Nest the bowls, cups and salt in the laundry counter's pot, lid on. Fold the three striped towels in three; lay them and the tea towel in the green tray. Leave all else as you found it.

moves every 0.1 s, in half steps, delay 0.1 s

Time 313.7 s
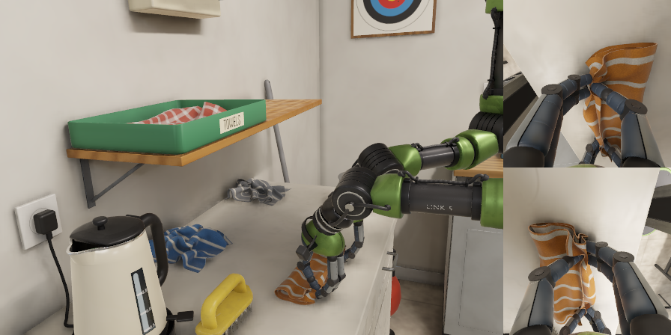C515 R552616477497600501592503462000t500486645i512503647m488504646e650552500 L533617440499600502427498569000t500515644i512500646m488499645e622549387

hold
R501502502 L502502499
R501496502 L500494500
R498486501500500497500 L497484500
R494470502 L493468501
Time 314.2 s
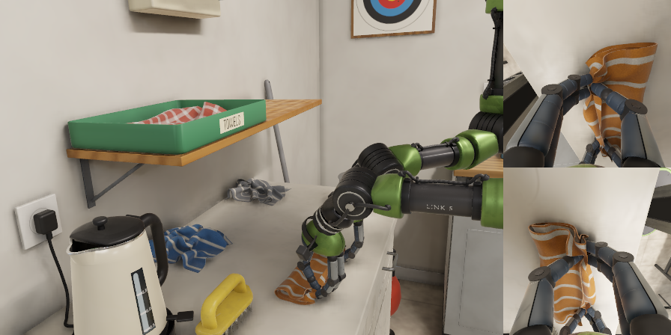C515 R551616477497600501592503462000t500486645i512502647m488503646e650552500 L533617440499600501427498569000t500514644i512500646m488499645e622549387

R491456502 L490452500499500498500
R487444503 L487440500
R483434501 L484430500498500501500t500476487
R480424501 L482424499
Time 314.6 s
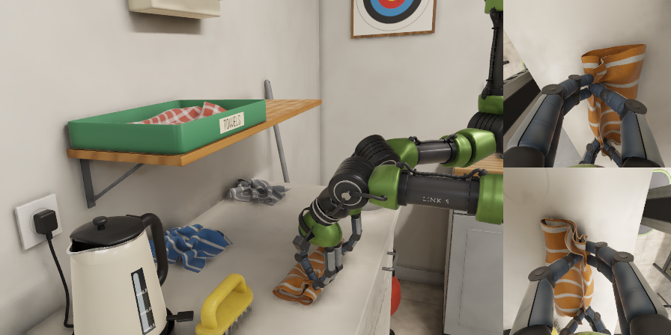C515 R550610477499600501592501462000t500486645i512502647m488503646e648552499 L531610441499600501427499569000t500513643i512501645m488501645e621549388

R476418499501500502500 L478416497501500504500
R473410501501500504500 L473410498
R470404501502500506500 L469402496502500506500
R464396503503500508500 L466396499502500506500
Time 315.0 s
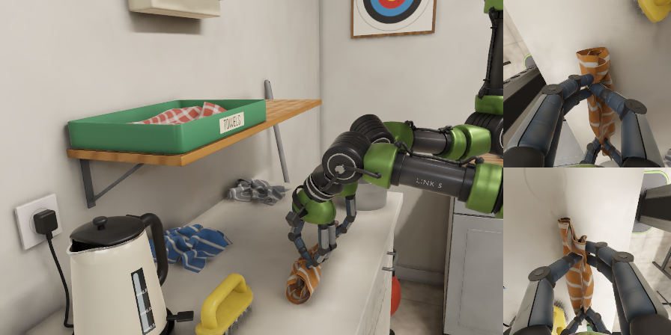C515 R546597477497600501592503462000t500486645i512502647m488503646e644552498 L527597440497600502427497569000t500513643i512501645m488501645e618550390

R461388503503502508500 L462390500503500508500
R457382506505500509500 L457382504505500509500
R452376507505500509500 L452376504505500509500
R451372508506500511500 L449372507504500512500
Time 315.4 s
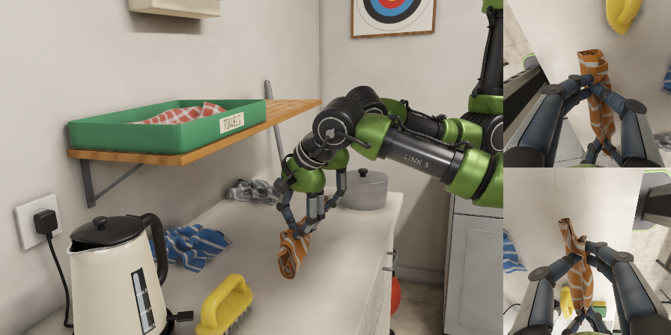C515 R540582478494600503592507462000t500486645i512502647m488503646e639552496 L522582441494600503428493569000t500513643i512501645m488501645e614551393

R448368508506500511500 L448368508504500512500
R448368508506500511500 L448368508504500512500
R451374508506500511500 L449374507503500510500
R465406507 L465408504503500508500
